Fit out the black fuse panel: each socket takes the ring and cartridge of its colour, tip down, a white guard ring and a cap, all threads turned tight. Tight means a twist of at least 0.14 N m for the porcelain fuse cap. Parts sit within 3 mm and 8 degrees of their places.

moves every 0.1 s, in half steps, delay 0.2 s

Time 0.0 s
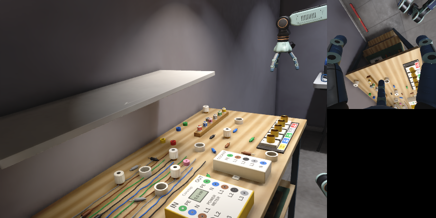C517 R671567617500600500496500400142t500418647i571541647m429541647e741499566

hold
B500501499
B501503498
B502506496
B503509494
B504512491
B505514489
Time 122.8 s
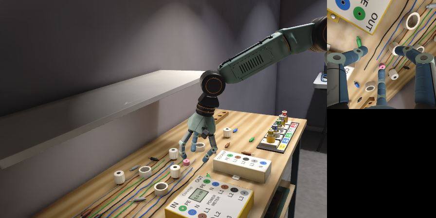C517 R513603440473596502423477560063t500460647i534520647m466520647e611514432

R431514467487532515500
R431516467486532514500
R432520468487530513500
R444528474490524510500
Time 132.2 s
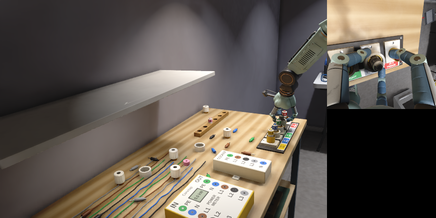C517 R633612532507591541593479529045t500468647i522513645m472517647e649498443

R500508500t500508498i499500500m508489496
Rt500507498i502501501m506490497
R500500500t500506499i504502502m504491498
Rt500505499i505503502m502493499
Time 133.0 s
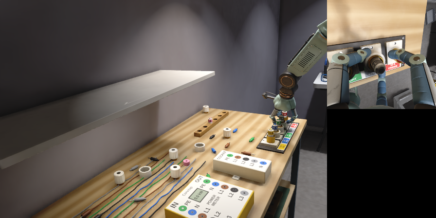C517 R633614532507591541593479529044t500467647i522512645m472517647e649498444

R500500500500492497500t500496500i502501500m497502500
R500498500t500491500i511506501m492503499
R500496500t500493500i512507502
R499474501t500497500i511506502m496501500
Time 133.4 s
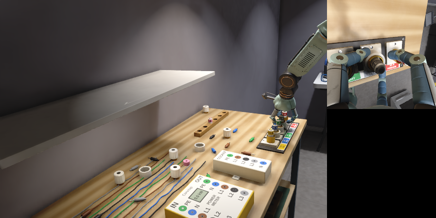C517 R633614532507591542591477534048t500464647i521512644m470519647e649498444

R497446503t500501500m499499500
R483430497499492499500
R462430490497484500500i502501500
R441444480497478503500
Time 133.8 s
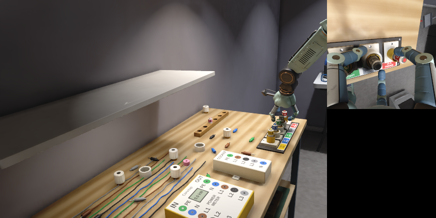C517 R633606532507590542591477534063t500460647i533519646m465521647e651497439

R427462471496472504500
R417476467496466504500
R413486463496464504500
R411494456494462506500
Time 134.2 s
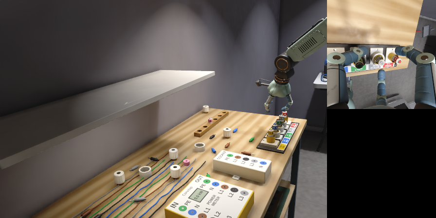C517 R619595528498591540583479551064t500460647i534520646m465520646e653495433

R411498453496462507500
R413502448496462507500
R416506446497462506500
R411510444499462507500
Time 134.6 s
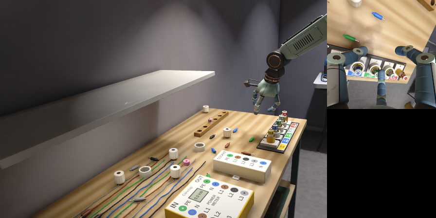C517 R601594519486592536569483571064t500460647i534520646m465520646e653495432

R407512446497462508500
R406514450499462507500
R403516450499462507500
R401516451499464507500
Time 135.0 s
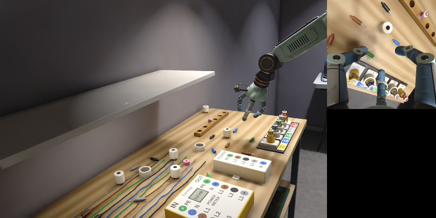C517 R579595506471592528544487589064t500460647i534520646m465520646e650496435

R400516453500464508500
R400516453501466510500
R400514453501466510500
R401514451501468510500
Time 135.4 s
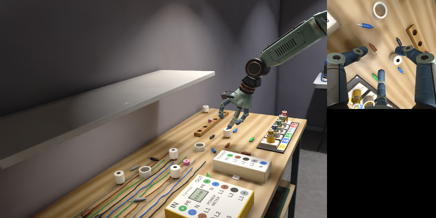C517 R557598495461590519519488597064t500460647i534520646m465520646e642499439

R401516451503470511500
R400516453506470511500
R400516453506470511500
R400516453504472513500
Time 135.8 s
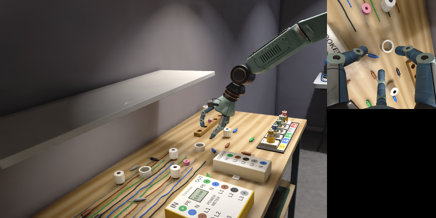C517 R535601485451587510497486599064t500460647i534520646m465520646e631504443

R403516453504474513500
R401516451507474513500
R399516451508476514500
R400516453507478516500
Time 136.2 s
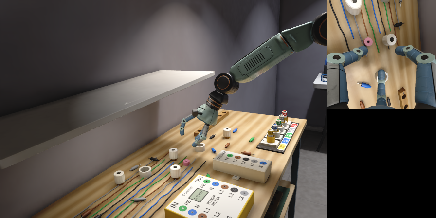C517 R516604475444583504480482596064t500460647i534520646m465520646e622509444

R401518454508478517500
R403518455510478516500
R404520457510480516500
R418524465508486514500
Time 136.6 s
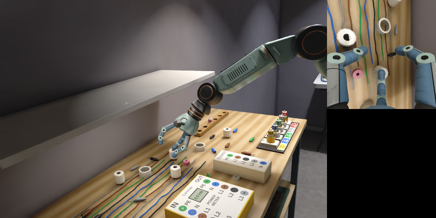C517 R492607463435576497464472589064t500460647i534520646m465520646e606521444

R438526477504492510500
R463520488
R486510497
hold
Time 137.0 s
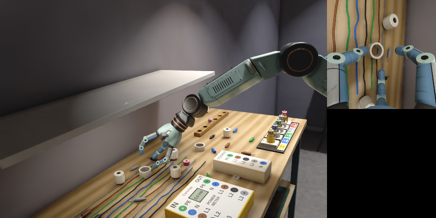C517 R476612457430571495458465584064t500460647i535520646m465520646e597531443

R500500500
hold
R494508500
R486520500
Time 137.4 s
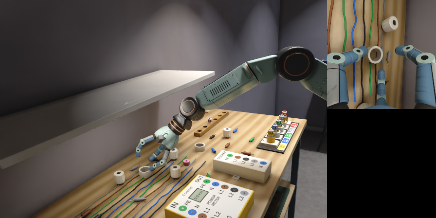C517 R475613457429571494458465584064t500460647i535520646m465520646e596531443

R480526500
R479524498
R482518498
R489512500
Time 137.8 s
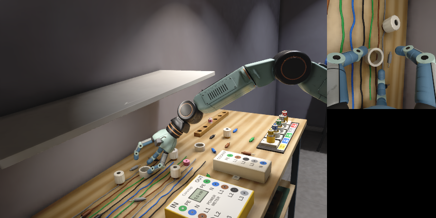C517 R472617457429571495458465584064t500460647i535520646m465520646e593536443

R494506500
hold
hold
Rt500503500i498499500m502499500
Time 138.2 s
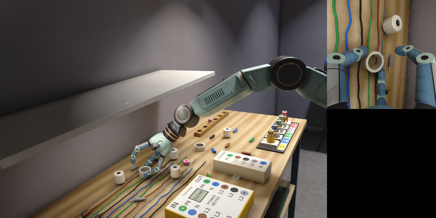C517 R469619456429571495458465584064t500460647i535520646m465520646e591539443

Rt500505500i496498500m509495500
Rt500505500m504498500
Rt500505500i496498500m504498500
Rt500505500i496498500m504498500
Rt500501500i496498500
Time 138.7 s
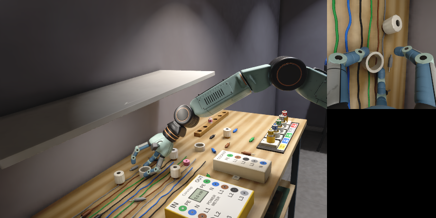C517 R469619456429571495458465584055t500465647i531518646m470517647e591538443

Rt500502499i499499500m502498499
Rt500508498i493495498m509494497
Rt500515495i486492494m515490493
Rt500517494i483490493m518488492
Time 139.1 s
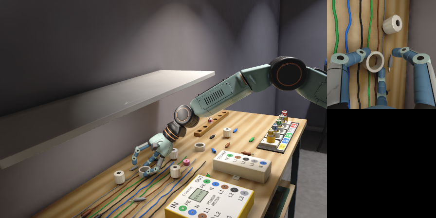C517 R469619456429571495458465584050t500466647i528516646m472517647e591538443

R500498500i489494495m516486493
R510480499t500515495i494497498m514483493
R527454496t500513496i500500501m509482495
R551436498503496500500t500510498i505503503m505484497
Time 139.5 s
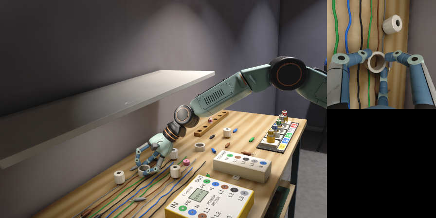C517 R470619456429571495458465584034t500470646i512507640m478520645e592537443

R572430499509490497500t500507498i508505504m502486498
R586442505517476492500t500506499i509505504m501489499
R596456512528462486500t500505499i508504503m501492499
R599472520537450483500t500504499i506503502m502494499
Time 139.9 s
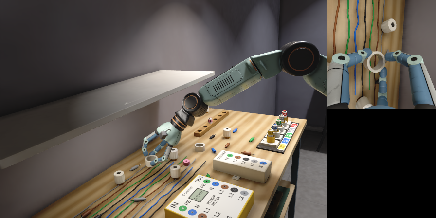C517 R482605456430572494453461579039t500468647i517510643m474518646e605522442

R603480528541440479500i504503501m503495499
R600484530540436478500t500505498i502501500m504495498
R602486532541432476500t500508498i497498499m509492497
R600488533538430476500t500510497i494496498m512490496
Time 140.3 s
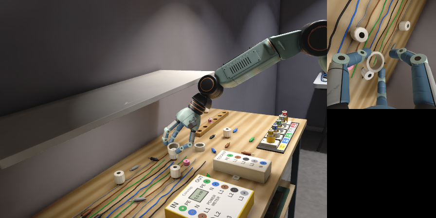C517 R504599460443582490423452543046t500468647i524514645m471517647e617512443

R600488533537428475500t500514496i489494496m517487493
R600488533533426473500t500513496i493496497m514487494
R602488532528426472500t500510497i499500500m509488496
R602490532524426470500t500507498i505503502m504489497
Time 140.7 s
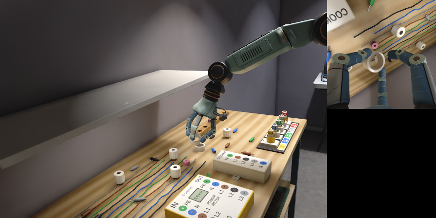C517 R526596467463592490409462485038t500469647i516509643m475519647e626506442

R602488535520426469500t500505498i508504503m501491498
R600488533514428466500t500504499i507504503m501492499
R600490533510428465500t500504499i505503502m502494499
R599490532503430463500t500506499i501501500m506493498
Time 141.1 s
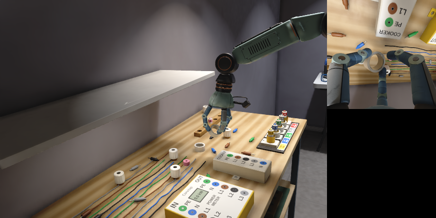C517 R549594474489599492427486433043t500468647i521512644m472518647e631504442

R600488533497430460500t500508498i497498499m509491497
R599490532492432458500i496498498m510491496
R599490532486434455500t500507498i498499499m508492497
R597496533479440453500t500506498i501501500m505493498
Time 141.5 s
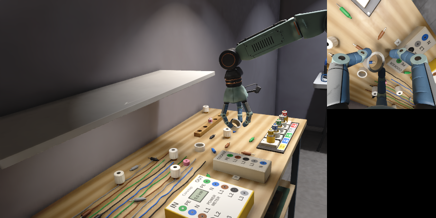C517 R572591480519598494469500405044t500468647i522512645m472517647e632503443

R599502535472444452500t500505498i503502501m503493498
R592510533468454453500t500504499i504502502m502494499
R583516527466460457500t500506498i501501500m504493498
R562528520472470469500t500509497i496498498m510490496
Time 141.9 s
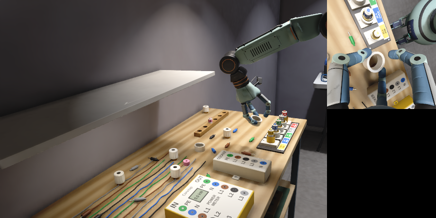C517 R594591487552585493510486402044t500468647i522513645m472518647e629506447

R538540513482482479500t500512496i492495496m514488494
R520532506490490487500t500512496i492495497m515487494
Rt500513496i494496498m515486494
R500502500t500511497i498499500m511486495
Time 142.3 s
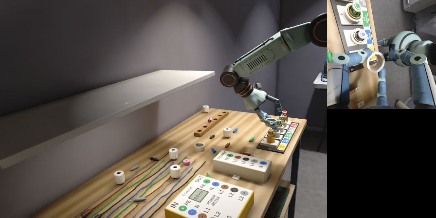C517 R606597491570571490523465409040t500469646i518511643m473518646e625510452

Rt500509497i502501501m508487496
Rt500507499i506504503m504489498
Rt500505499i508505503m502491499
R500502500t500504499i508505503m501494499
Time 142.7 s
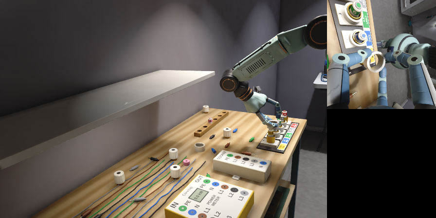C517 R607597491570570491524464410037t500469647i515509642m474518646e624511452

R500506500t500504499m502496499
R497510500i504502501
R497510500t500505499i500500499m506494498
R497510500501500501500t500508498i496498499m509492497
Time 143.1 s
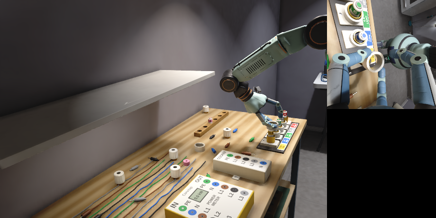C517 R607598491570570491524464410046t500468647i524514646m471517647e624511452

R499512501t500509497i494496498m511491496
R500512500
R497510500501500499500t500507498i499499500m507491497
R497510500t500505499i503502501m504492498
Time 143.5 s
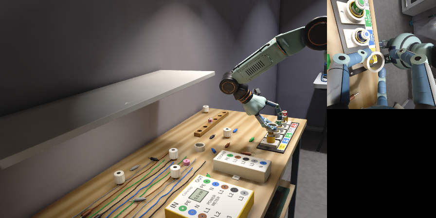C517 R606601491570571491524465410042t500469647i521512644m473518647e623512453

R497512500501500501500t500504499i504503501m503493498
R499512501t500503499i505503501m502494499
R500510500m502495499
R499510501t500506498i500499500m505493498
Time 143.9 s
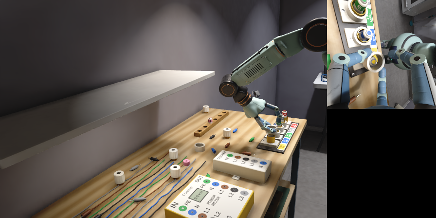C517 R605603491570571492524466409045t500468647i523513645m472518647e622513453

R497512500503500500500t500509497i495497498m510491496
R497512500t500513496i489494496m516488494
R500510500500500500500t500513496i490494496m516487493
R500510500i494497498m513487494
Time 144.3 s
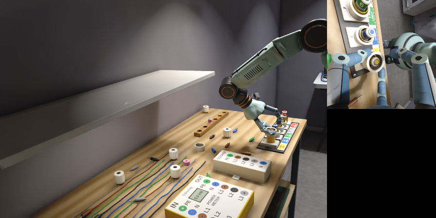C517 R605605491570571492524466409045t500468647i523513645m472517647e621513454

R500510500t500509497i502501501m507487496
R500512500t500507498i506504503m504489498
R500512500t500505498i508505503m502490498
R500512500t500504499i507504503m501492499
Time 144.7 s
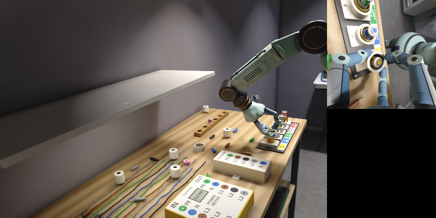C517 R605608491570571492524466409038t500469647i516509642m475519646e620514454

R500510500m502494499
R499510501t500507499i500500499m506492498
R499512501t500510498i495497498m510489496
R499512501t500509497
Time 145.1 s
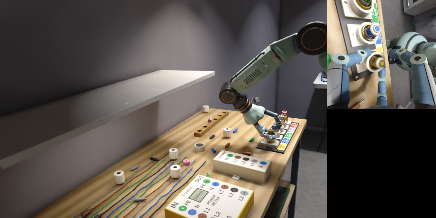C517 R605611491570571492524466409045t500468647i523513646m472518647e619515455

R500512500t500507498i499499500m507490497
R500510500t500505498i503502501m504491498
Rt500504499i505503502m503492499
Rt500503499m502493499
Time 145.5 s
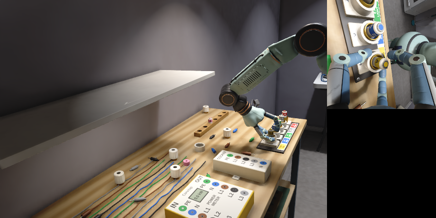C517 R605613491570571492524466409041t500469647i519511644m473519647e618516456

Rt500503499i504502501m501494499
Rt500502499m501495499
Ri501501500m501497499
R500500500497496500500t500501500i499499500m500499500
R500500500494494500500t500498500i500500499m498501500
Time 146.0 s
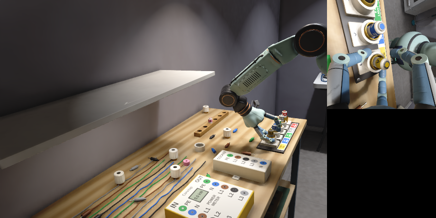C517 R605613491570571492524466409047t500468647i525514646m473519647e618516456

R500500500494494500500t500496500i502501500m497502500
R500500500496496501500t500491500i508505501m492504500
R500498500t500493500i509505501m494502500
R497482500500502500500t500496500m496500500
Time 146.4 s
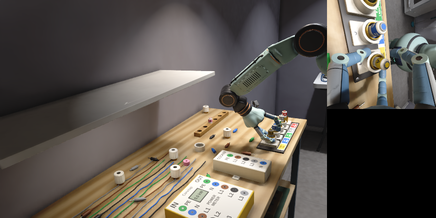C517 R605613491570571492527463411051t500465647i526515645m470520647e618516456

R494454500503506503500m499498500
R482444501508522511500
R459456501517546526500
R442476504522564534500
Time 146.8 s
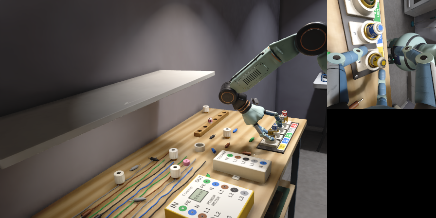C517 R604609491569572492526464411064t500460647i533519646m465521647e620514455

R433488509522574534500
R429492514518576533500
R425492518515576533500
R425494521510578530500
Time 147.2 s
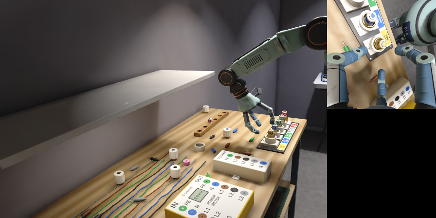C517 R590602492541588477484482403064t500460647i534519646m465520647e626511455

R426500516503582525500
R426506514497584520500
R428508512491582517500
R425510509486582517500
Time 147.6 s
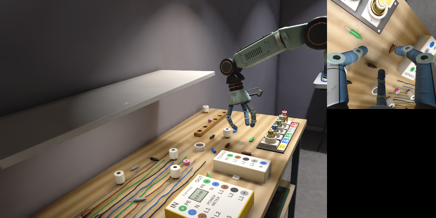C517 R575602495510595469440481422064t500460647i534519646m465520647e627511457

R424514505480580514500
R419516504474582511500
R419518504472580508500
R421520505469576508500
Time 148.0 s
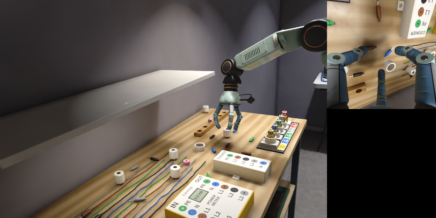C517 R556604497475590463408466480064t500460647i534519646m465520647e626515461

R424524505467572507500
R432530502470560504500
R446534497480540503500
R463530494489524503500
